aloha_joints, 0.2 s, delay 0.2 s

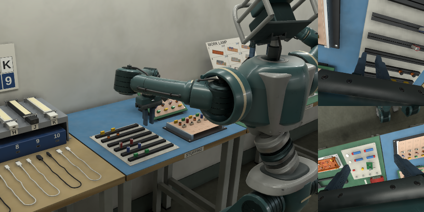R joints 126 76 -89 120 -63 116 -130, 311 -332 309, 0 0 -100, 0 100 0, 110. L joints 94 35 -105 92 -88 77 -123, 492 154 63, 0 0 -100, -1 100 0, 23. Torso joints 353. Base. Camera -688 1099 732, 71 -60 -37, -64 -77 3
[1.634, 0.603, -1.825, 1.611, -1.527, 1.352, -2.140, 0.21, 2.195, 1.326, -1.556, 2.089, -1.098, 2.018, -2.268, 1.00, 0.353, 0.000, 0.000, 0.000]

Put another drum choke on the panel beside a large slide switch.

[1.639, 0.706, -1.853, 1.446, -1.492, 1.344, -2.412, 0.21, 2.197, 1.323, -1.554, 2.086, -1.096, 2.021, -2.267, 1.00, 0.351, 0.000, 0.000, 0.000]
